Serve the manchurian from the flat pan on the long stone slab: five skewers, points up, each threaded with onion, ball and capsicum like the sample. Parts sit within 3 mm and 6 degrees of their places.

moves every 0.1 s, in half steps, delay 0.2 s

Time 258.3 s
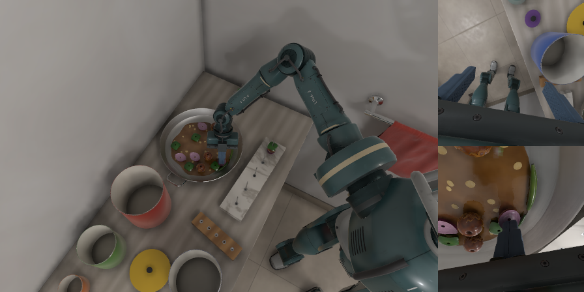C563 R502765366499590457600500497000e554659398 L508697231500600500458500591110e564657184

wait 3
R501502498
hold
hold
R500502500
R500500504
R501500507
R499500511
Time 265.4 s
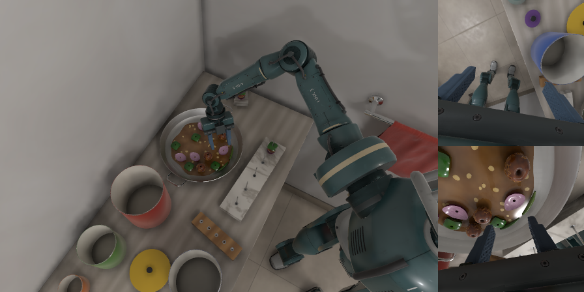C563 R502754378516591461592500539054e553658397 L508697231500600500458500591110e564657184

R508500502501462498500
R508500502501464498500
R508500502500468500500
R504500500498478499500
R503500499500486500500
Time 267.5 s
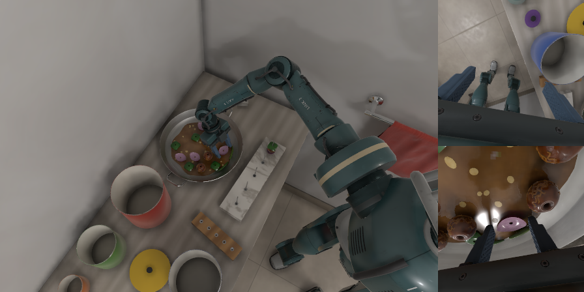C563 R505767379532591472566499575054e546669395 L508697231500600500458500591110e564657184

R498500499500500500496
R498500499
R500500500500500500497
hold
R500500500500500500497
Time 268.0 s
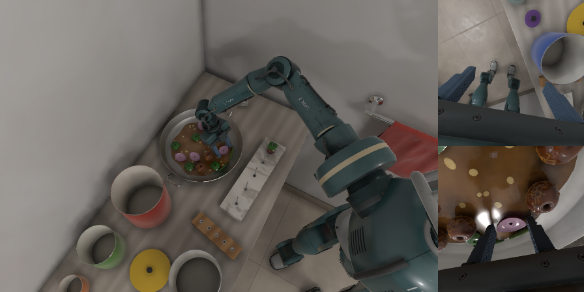C563 R505767379532591472566500575047e546669395 L508697231500600500458500591110e564657184

hold
R500500500
hold
R500500500500500500497
R500500500500500500496
hold
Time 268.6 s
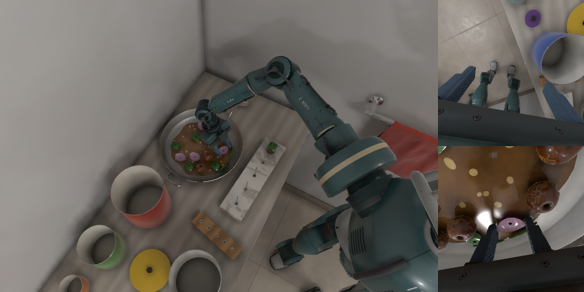C563 R505767379532591472566500575043e546669395 L508697231500600500458500591110e564657184

hold
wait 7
R500490500
R500480500
R501462498
R500448491
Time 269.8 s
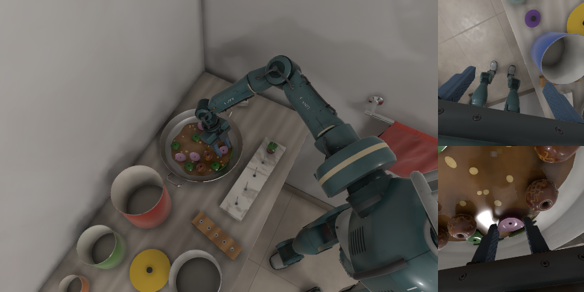C563 R505765379532591472566499575041e547668395 L508697231500600500458500591110e564657184

R500442478500498500500
R502444459500496500500
R503452435498494499500
R504458415498492499500
R506462402498492499500
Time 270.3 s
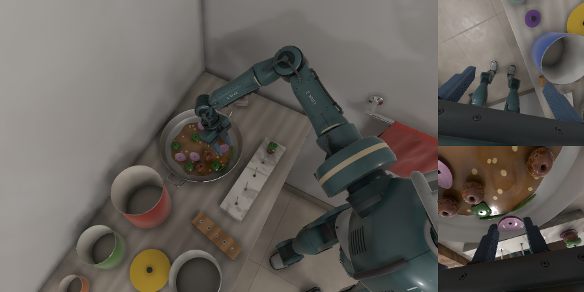C563 R506751370533591473564500577041e551661397 L508697231500600500458500591110e564657184

R506464398500492500500
R506466398499490502500
R505466400498490499500
R504468406498492499500
R502472419498494499500
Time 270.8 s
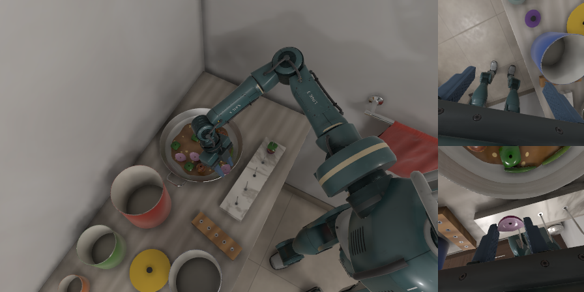C563 R507741344535591476557500582041e548664396 L508697231500600500458500591110e564657184

R503480439498494499500
R502488461
R503494481
hold
hold
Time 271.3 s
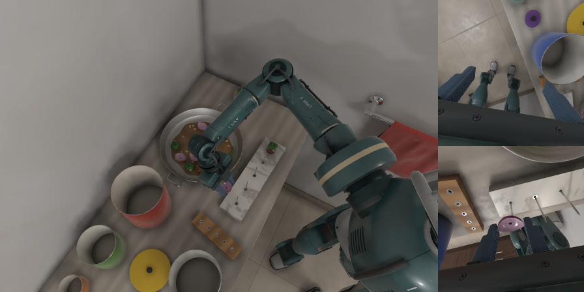C563 R508736330536591477553500585041e543671393 L508697231500600500458500591110e564657184

hold
R505502498
R512502493
R524502487
R532502485
R535504484499498502500
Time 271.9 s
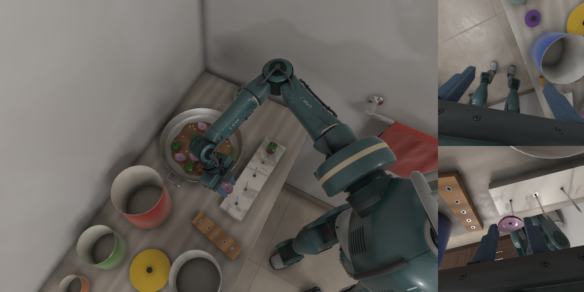C563 R510736329536591477553500585041e543670394 L508697231500600500458500591110e564657184

R530508484
R521514490500500500500
R512520495
R504528497
R500534500
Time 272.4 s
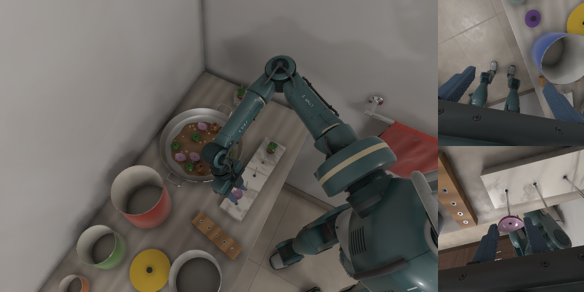C563 R517738325535591478553500585041e544669394 L508697231500600500458500591110e564657184

R499542502
R500552500
R498556499
R498556499
R500550500
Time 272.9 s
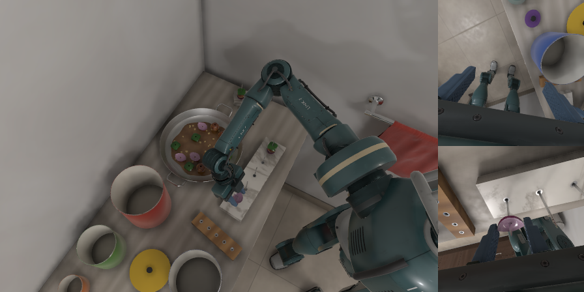C563 R518750325536591477553500585041e542674393 L508697231500600500458500591110e564657184

R500540500
R500524500
R500512500
R500506500
R500502500
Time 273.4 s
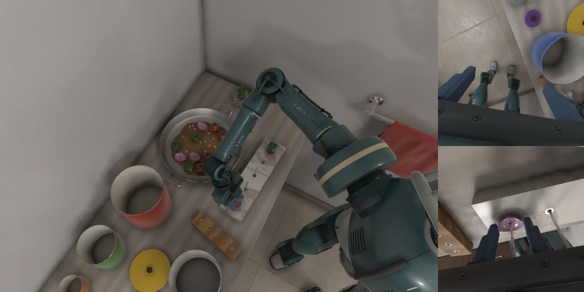C563 R517760325536591477553500585041e540678391 L508697231500600500458500591110e564657184

hold
hold
hold
R500500500500498500510
hold
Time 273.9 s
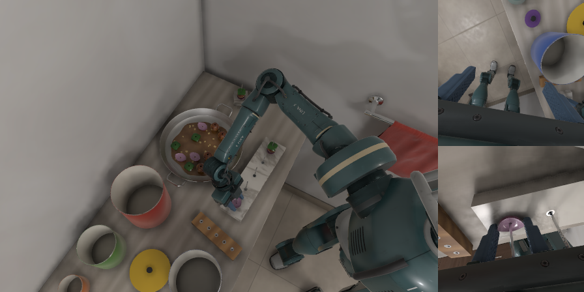C563 R517761325536591477553500585041e540679391 L508697231500600500458500591110e564657184

hold
hold
R497496501
R491488505
R484476510
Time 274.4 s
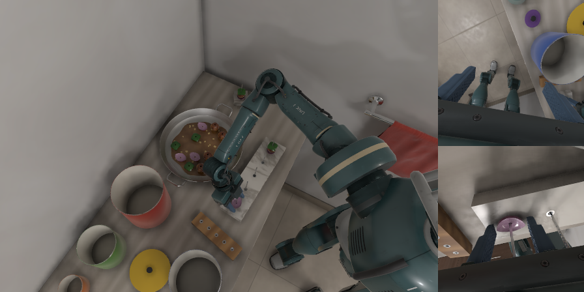C563 R517761325536591478553500585051e540679391 L508697231500600500458500591110e564657184

R475462514
R467452522502502501500
R462448528
R461456539501504498497
R460472554501508498496
